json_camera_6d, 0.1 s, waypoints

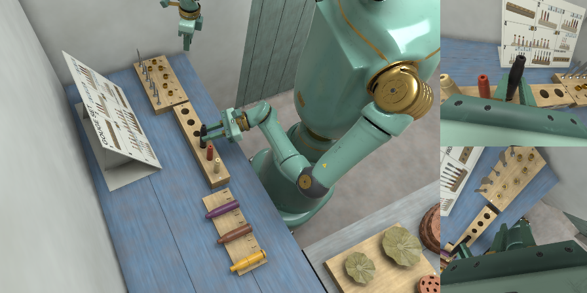R -114 -361 1152, -13 52 85, 14 -83 53, 26. L -51 -40 1122, -94 31 17, -19 -84 51, 22. Base. Camera 1814, 6 -52 -85
{"right": {"position": [-0.114, -0.361, 1.152], "rotation": [-0.982, -0.184, -0.033, 0.138, -0.835, 0.533], "gripper": 0.026}, "left": {"position": [-0.051, -0.040, 1.122], "rotation": [-0.297, -0.446, -0.844, -0.189, -0.839, 0.510], "gripper": 0.022}, "base": [0.000, 0.000, 0.000]}

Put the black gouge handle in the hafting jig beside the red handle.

{"right": {"position": [-0.115, -0.361, 1.152], "rotation": [-0.982, -0.187, -0.031, 0.142, -0.834, 0.533], "gripper": 0.026}, "left": {"position": [-0.054, -0.026, 1.143], "rotation": [-0.299, -0.434, -0.850, -0.184, -0.847, 0.498], "gripper": 0.000}, "base": [0.000, 0.000, 0.000]}
